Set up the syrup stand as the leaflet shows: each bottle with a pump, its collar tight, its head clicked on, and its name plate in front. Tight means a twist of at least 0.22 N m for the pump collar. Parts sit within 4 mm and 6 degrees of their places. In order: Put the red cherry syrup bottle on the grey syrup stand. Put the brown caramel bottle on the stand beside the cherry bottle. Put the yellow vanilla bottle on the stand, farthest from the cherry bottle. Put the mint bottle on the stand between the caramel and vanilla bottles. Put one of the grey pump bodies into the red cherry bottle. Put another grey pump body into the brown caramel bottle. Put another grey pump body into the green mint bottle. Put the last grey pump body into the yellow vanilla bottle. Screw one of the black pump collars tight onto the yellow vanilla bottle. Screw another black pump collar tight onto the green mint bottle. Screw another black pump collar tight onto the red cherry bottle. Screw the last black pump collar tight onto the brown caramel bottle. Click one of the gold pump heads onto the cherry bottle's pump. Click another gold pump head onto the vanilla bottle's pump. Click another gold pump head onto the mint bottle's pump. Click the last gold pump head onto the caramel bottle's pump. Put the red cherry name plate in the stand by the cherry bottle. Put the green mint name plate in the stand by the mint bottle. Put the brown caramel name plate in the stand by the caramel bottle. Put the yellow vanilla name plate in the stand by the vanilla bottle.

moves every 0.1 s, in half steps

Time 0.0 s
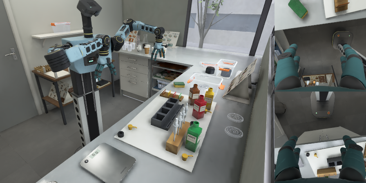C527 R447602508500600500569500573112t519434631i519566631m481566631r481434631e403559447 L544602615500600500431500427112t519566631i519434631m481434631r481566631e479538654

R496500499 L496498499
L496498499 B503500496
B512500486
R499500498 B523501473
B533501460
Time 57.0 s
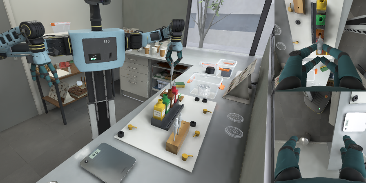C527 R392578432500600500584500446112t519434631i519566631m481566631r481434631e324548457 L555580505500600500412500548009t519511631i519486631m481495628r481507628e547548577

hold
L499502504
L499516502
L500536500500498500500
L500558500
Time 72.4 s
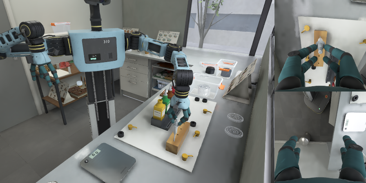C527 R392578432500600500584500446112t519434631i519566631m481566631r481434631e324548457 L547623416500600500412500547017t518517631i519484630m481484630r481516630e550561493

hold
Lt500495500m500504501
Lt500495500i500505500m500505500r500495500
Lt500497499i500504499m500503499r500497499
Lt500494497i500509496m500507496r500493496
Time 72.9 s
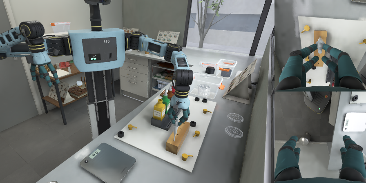C527 R392578432500600500584500446112t519434631i519566631m481566631r481434631e324548457 L547623416500600500412500547011t518513632i519486632m481488631r481512631e550561493

Lt500493496i500512494m500509495r500491495
hold
Lt500492497i500512495m500506498r500494498
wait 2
L501480504
L501458504
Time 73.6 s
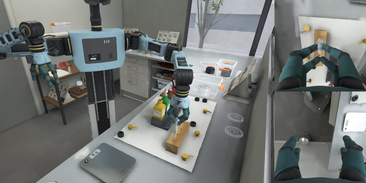C527 R392578432500600500584500446112t519434631i519566631m481566631r481434631e324548457 L547622416500600500412500547009t518512631i519487630m481494628r481506628e550561493

L501438504
L499426504
L498422506500504500500
L496420513500508500500
L492426543500516500500
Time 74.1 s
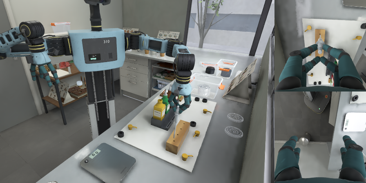C527 R392578432500600500584500446112t519434631i519566631m481566631r481434631e324548457 L547605418500600499413500550009t518512631i519487630m481494628r481506628e551555494

L487430577500522500500
L481432605502528501500
L478432623501530502500
L477430628501532502500e534476595
L475430628503532503500e527476597
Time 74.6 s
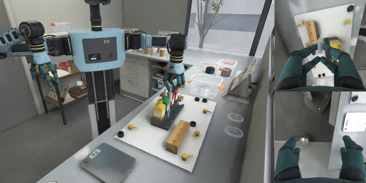C527 R392578432500600500584500446112t519434631i519566631m481566631r481434631e324548457 L543591438500600498425501566009t518512631i519487631m481494628r481506628e560550513

L475432626504532501500
L474434624504532501500
L476442616504530501500
L480456602504526501500
L486488571504520501500
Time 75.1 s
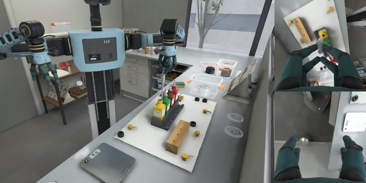C527 R392578432500600500584500446112t519434631i519566631m481566631r481434631e324549457 L537577466500600498443502582009t518512631i519487631m481494628r481506628e563547533

L491518539504514501500
L496526513
hold
L499504502
hold
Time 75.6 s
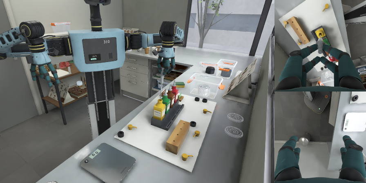C527 R392578432500600500584500446112t519434631i519566631m481566631r481434631e324549457 L537581469500600500447500585009t518512631i519487631m481494628r481506628e563548537

hold
hold
hold
L500518500
L500538500501502502500
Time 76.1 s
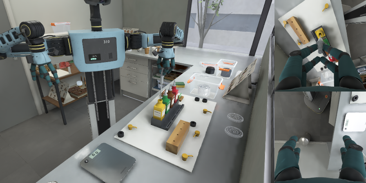C527 R392578432500600500584500446112t519434631i519566631m481566631r481434631e324549457 L537582469499600500447500585009t518512631i519487631m481494628r481506628e563548538

L498560499
L499576504
L499590504
L498598506
L498592506
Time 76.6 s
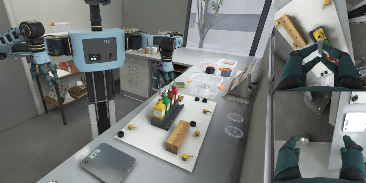C527 R392578432500600500584500446112t519434631i519566631m481566631r481434631e324549457 L537601469498600501448498585009t518512631i519487631m481494628r481506628e563552540

L499582504
L499572504
L497564503
L497556503
L499548504
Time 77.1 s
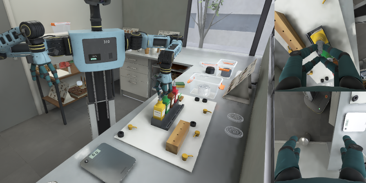C527 R392578432500600500584500446112t519434631i519566631m481566631r481434631e324549457 L536616469498600501448498585009t518512631i519487630m481494628r481506628e563555541

L499530504
L499514502
hold
hold
hold
L499496502t500496499i500506498m500502499r500498499
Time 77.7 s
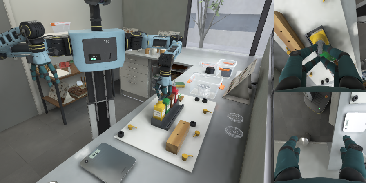C527 R392578432500600500584500446112t519434631i519566631m481566631r481434631e324549457 L536620469498600500448499585009t518512631i519487631m481494628r481506628e563556541

Lt500500499i500501500m500499500r500499500
L499494502t500502500i500498500m500498500r500502500
Lt500504500i500496500m500496500r500504500
Lt500507500i500492500m500491501r500510501
Lt500507500m500490502r500511502
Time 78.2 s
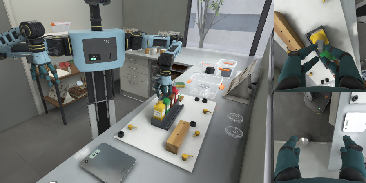C527 R392578432500600500584500446112t519434631i519566631m481566631r481434631e324549457 L536619469498600500448499585020t518518631i519482631m481488629r481512629e563556541

Lt500504500i500496500m500491502r500509502
Lm500494501r500506501
Lm500496501r500504501
hold
hold
R499502502 Lm500499500
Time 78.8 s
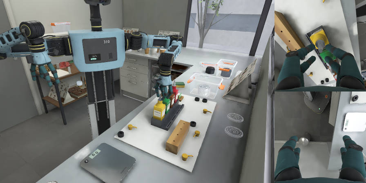C527 R392578432500600500584500446112t519434631i519566631m481566631r481434631e324549457 L536619469498600500448499585025t518521631i519479631m481480631r481520631e563556541

R499508502e500506500 L499498502e501500498
R499518502e500516500 L499496502e500508500
R499526504e501528498 Le500518500
R497534503e501536498 Le500528500
R498540501e501542498 Le500534500
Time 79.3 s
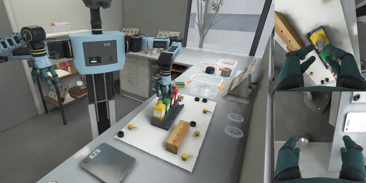C527 R392583432500600500584500446112t519434631i519566631m481566631r481434631e324553457 L536619469498600500448499585025t518521631i519479631m481479631r481520631e563558541

R499542502e501544498 Le500536500
R499542502e501544498 L498500501e501536498
R499538502e501540498 Le501534498
R499530502e501532498 Le501528498
R499522502e501522498 L499502504e501520498
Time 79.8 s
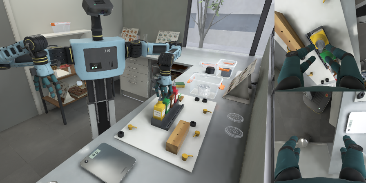C527 R392592432500600500584500446112t519434631i519566631m481566631r481434631e324562457 L536619469498600500448499585025t518521631i519479631m481479631r481521631e563566541

Re502514501
hold
L499500502
hold
hold
L499478502
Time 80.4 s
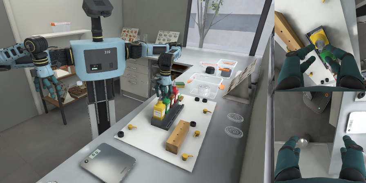C527 R392593432500600500584500446112t519434631i519566631m481566631r481434631e324564457 L536619469498600500448499585025t518521631i519479631m481479631r481521631e563567541

L499456502501496498500
L499436502501484498500
L502432501500466500500t500506500i500493500m500493500r500507500
L510440501500436500500t500508500i500492500m500492500r500509500
L521454500500412500500
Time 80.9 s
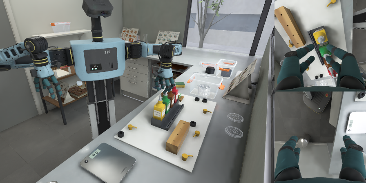C527 R392593432500600500584500446112t519434631i519566631m481566631r481434631e324564457 L537607469499600500432499573034t518525631i519475631m481475631r481525631e563565540

L537482496500394500500i500496500m500496500r500504500
L552512494500386500500
L565546491500382500500
L573568491502380499500
L579582491501380498500
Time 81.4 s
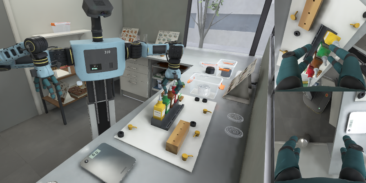C527 R392593432500600500584500446112t519434631i519566631m481566631r481434631e324564457 L547609467498600500400498504041t518529631i519471631m481471631r481529631e563566542

L582586490501380498500
L582586490499380498500e501508498
L582586490501380498500e503508488
L581586492501380498500
L582586490499380496500
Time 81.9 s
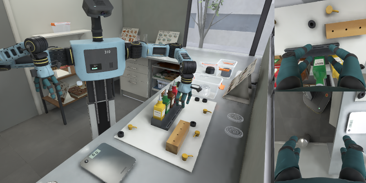C527 R392593432500600500584500446112t519434631i519566631m481566631r481434631e324564457 L567630464498600501445499416041t518529631i519471631m481471631r481529631e563569540

L580586489499382496500
L577586490501384496500
L567582492501390498500
L552576494499404498500
L530566496499434498500
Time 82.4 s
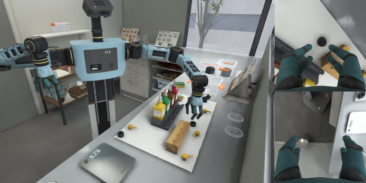C527 R392593432500600500584500446112t519434631i519566631m481566631r481434631e324564457 L583649462498600501529501404041t518529631i519471631m481471631r481529631e563574533

R497500503 L513556499499462498500
L503536503
hold
L499504502499500498500
hold
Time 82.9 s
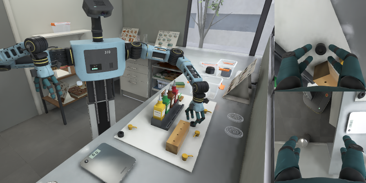C527 R392593432500600500584500446112t519434631i519566631m481566631r481434631e324564457 L585656462499600500545501411041t518529631i519471631m481471631r481529631e562577531

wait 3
L498498501
hold
hold
L496510499t500496500i500505500m500505500r500495500
L496522499
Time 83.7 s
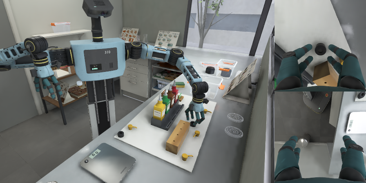C527 R392593432500600500584500446112t519434631i519566631m481566631r481434631e324564457 L585657461499600500544500410038t518527631i519473631m481473631r481527631e562577530

L496530499t500496500i500505500m500505500r500495500
L498528501t500499500i500501500m500501500r500499500
L498518501t500494498i500510497m500510497r500490497
Lt500498500i500501500m500501500r500499500
Lt500495499i500509498m500509498r500491498
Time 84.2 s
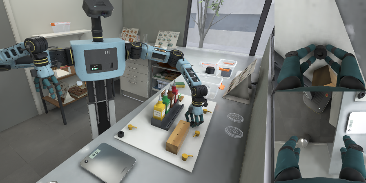C527 R392593432500600500584500446112t519434631i519566631m481566631r481434631e324564457 L585662461499600500544500410025t518522630i519480630m481480630r481520630e562579529

Lt500498501i500502501m500502501r500498501
Lt500490501i500509501m500509501r500491501
Lt500491501i500502501m500502501r500498501
Lt500499501i500498501m500503501r500502501
Lt500494497i500512495m500511496r500490496
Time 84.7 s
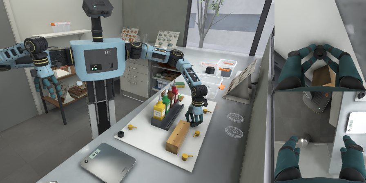C527 R392593432500600500584500446112t519434631i519566631m481566631r481434631e324564457 L585662461500600500544500410018t518517632i519482632m481484631r481517631e562579529

R499500502 Lt500484491i500530484m500527485r500473485
L499500502t500476486i500538476m500535477r500464477
Lt500481490i500530483m500528483r500472484
Li500527484m500526485r500476486
Lr500474485
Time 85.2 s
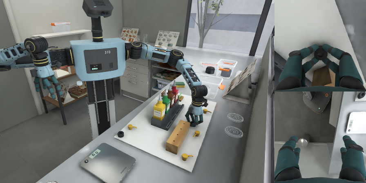C527 R392593432500600500584500446112t519434631i519566631m481566631r481434631e324564457 L585662461499600500544500410008t520512628i519488629m481490629r481512629e562579529

Lt498484493
hold
hold
L499478502
L499454502
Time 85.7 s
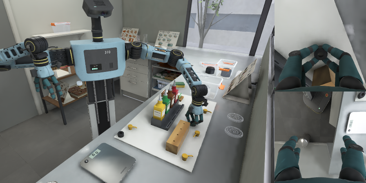C527 R392593432500600500584500446112t519434631i519566631m481566631r481434631e324564457 L585660461500600500545500410008t520512629i519488629m481490629r481512629e562579529

L499426502
L498406501500494500500t498483491i500529482m500527483r500471482
L489384501500466500500t498480490i500533479m500530480r500467479e505464518
L478372504502434501500t498477487i500536475m500534476r500464475e504460524
L453370506502408501500t498476486i500537473m500535474r500463473
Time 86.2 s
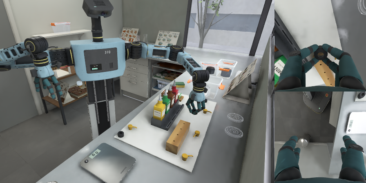C527 R392593432500600500584500446112t519434631i519566631m481566631r481434631e324564457 L583637461500600499566499424008t521512629i519488629m481491629r481512629e563572535

L429378509502396501500
L404396510501394502500
L386414514501396502500
L374428513501400502500
L370434513501404502500
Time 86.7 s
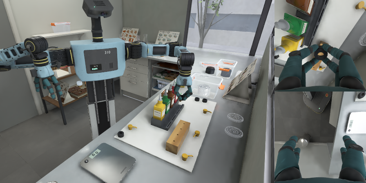C527 R392593432500600500584500446112t519434631i519566631m481566631r481434631e324564457 L560616463501600499600499494007t521511628i519488629m481491629r481512629e563567540

L367436515501406502500
L369440515501408504500
L380450514501412504500
L399466511501422504500
L433494508501442502500
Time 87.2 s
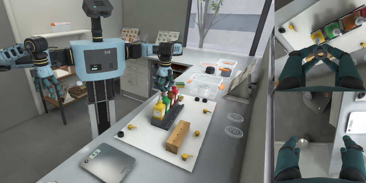C527 R392593432500600500584500446112t519434631i519566631m481566631r481434631e324564457 L536605466501600499585500553007t521511628i519488629m481491629r481512629e563565536

L465520507501462502500
L486526504501480502500
hold
Lt498482490i500532480m500528481r500469480
Lt498485492i500527484m500524485r500473484
hold
L499502502
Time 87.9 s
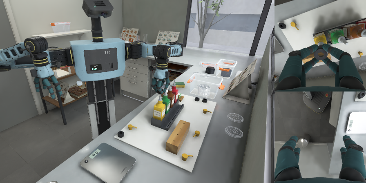C527 R392593432500600500584500446112t519434631i519566631m481566631r481434631e324564457 L531608466500600500575500567008t521512628i519487629m481491629r481512629e563566535

L501514502
L501528502
L501540502
L499546502
L499544504
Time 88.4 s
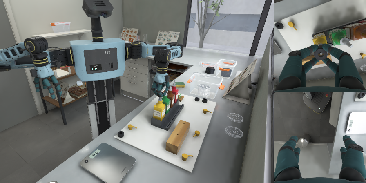C527 R392593432500600500584500446112t519434631i519566631m481566631r481434631e324564457 L532615466500600500575500567008t521512629i519487629m481491629r481512629e563567535

L499538504t497482491i500531481m500528482r500469481
L499530504t497479489i500535477m500531478r500466477e501500504
L499524502t497484492i500528483m500525484r500472483
L499516502i500527484m500524485r500473484
L499508502t498483492i500529483m500526484r500471483
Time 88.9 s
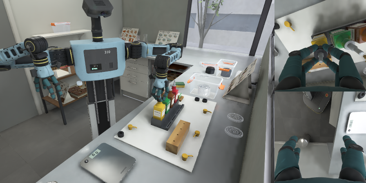C527 R392593432500600500584500446112t519434631i519566631m481566631r481434631e324564457 L532622466500600500575500567008t521512629i519488629m481490629r481512629e563568536

Lt498484492i500528484m500524485r500473484
hold
hold
L499498504498524499500
L497500503500568500500
L497500503500604500500
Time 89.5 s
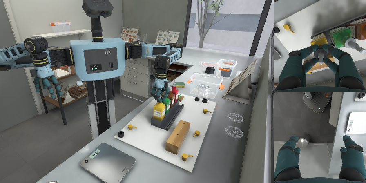C527 R392593432500600500584500446112t519434631i519566631m481566631r481434631e324564457 L532622466500600500580500560008t521512629i519487629m481490629r481512629e563568536

L497502503500624500500t498482491i500531481m500528482r500469481
L499502504500628500500t498479489i500535477m500531478r500466477
L499502504500630500500t498477486i500538473m500534474r500463473
L498502506501630498500
L498500506501630498500
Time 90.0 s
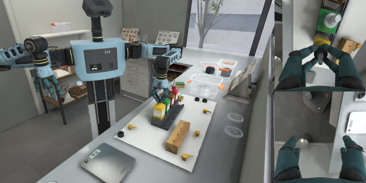C527 R392593432500600500584500446112t519434631i519566631m481566631r481434631e324564457 L532623466500600500592500460007t521511628i519488629m481491629r481512629e563569537

L500500506501630498500t497478487
L501502504500630500500
L501502504500632500500
L501502504500632500500
L501500502500630500500
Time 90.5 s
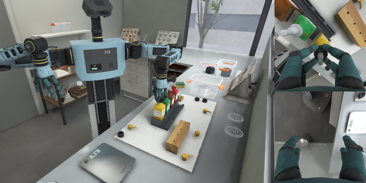C527 R392593432500600500584500446112t519434631i519566631m481566631r481434631e324564457 L532623467500600500514500401007t521511628i519488629m481491628r481512629e563569537

L503500503500630500500
L501500502498630499500
L501502502498630499500
L501502502499630498500
L501500502501630498500
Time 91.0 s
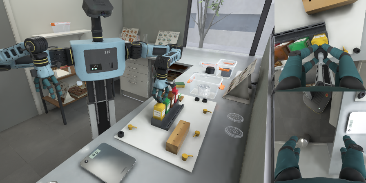C527 R392593432500600500584500446112t519434631i519566631m481566631r481434631e324564457 L532623467500600500424500436007t521511628i519488629m481491628r481512629e563570537

L499500502500632500500
L500502500500632500500
L500502500498630499500
L500502500498630499500
L498502501500630500500
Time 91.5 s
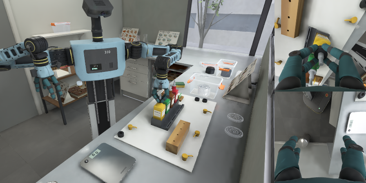C527 R392593432500600500584500446112t519434631i519566631m481566631r481434631e324564457 L532623467500600499405501531007t521511628i519488629m481491628r481512629e563570537

L498500501500630500500
L498500501500630500500
L498502501500632500500
L498500501500632500500
L496500501500630500500
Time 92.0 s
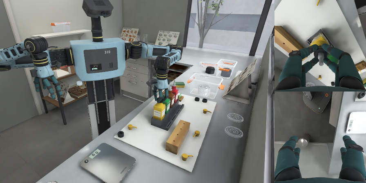C527 R392593432500600500584500446112t519434631i519566631m481566631r481434631e324564457 L532623466500600499477501597007t521511628i519488629m481491628r481512629e563571537

L496500501500604500500t498481490i500534477m500530479r500467478
Lt499495497i500517491m500513492r500484491
L497500503500520500500t499512502i500493500m500489501r500508500
L499500504500498500500t499518503i500484502m500480503r500517502
L498500506500492500500t499518503i500482502m500478503r500518503
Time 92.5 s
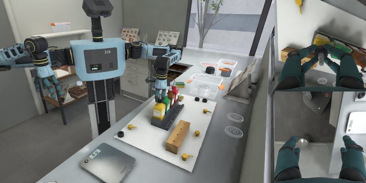C527 R392593432500600500584500446112t519434631i519566631m481566631r481434631e324564457 L532623466500600499521501598021t521520630i519483630m481485629r481517629e563571536

L498500506500490500500t497513501i500483501m500482502r500518502
L499496504500468500500t498504500i500493500m500493500r500507500
L499494502500428500500t499499500i500499500m500499500r500501500
L499492502499392502500i500502500m500502500r500497500
L499494502499374502500
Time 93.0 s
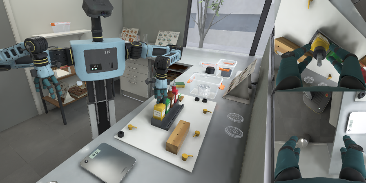C527 R392593432500600500584500446112t519434631i519566631m481566631r481434631e324564457 L532623467500600500482500598044t519530631i519470631m481470631r481531631e563571537

L499496502500368500500
L499498502500366500500
L499498502500366500500
L499498502498368499500
L499500502498368499500
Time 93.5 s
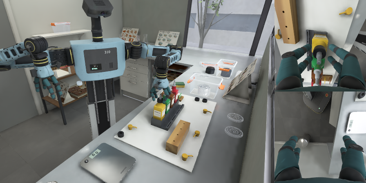C527 R392593432500600500584500446112t519434631i519566631m481566631r481434631e324564457 L532622467500600500406500535042t519529631i519470631m481471631r481529631e563572536

L499500502500368500500
L499500502499366502500
L499498502499366502500
L499498502500368500500
L499498504500368500500
